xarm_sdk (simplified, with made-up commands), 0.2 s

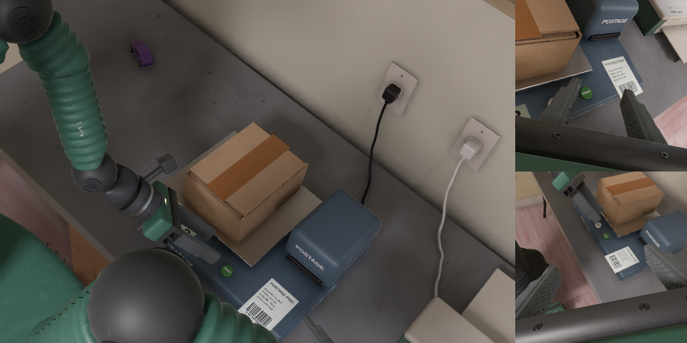R 306 -347 309, 46 63 -63, 89 -34 30, 110. L 453 -112 136, 45 -64 -62, -62 -73 29, 53. Camera -89 -468 1196, 54 30 -78, 65 -75 16
right.set_servo_cartesian([306.2, -346.8, 309.0, 154.6, -45.7, 87.6])
right.set_gripper_position(850)
left.set_servo_cartesian([453.4, -111.9, 135.8, 154.9, -46.6, -21.7])
left.set_gripper_position(413)

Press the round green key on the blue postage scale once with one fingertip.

right.set_servo_cartesian([306.1, -346.7, 309.1, 154.5, -45.6, 87.6])
left.set_servo_cartesian([441.4, -93.8, 163.9, 154.9, -46.5, -22.0])
left.set_gripper_position(667)
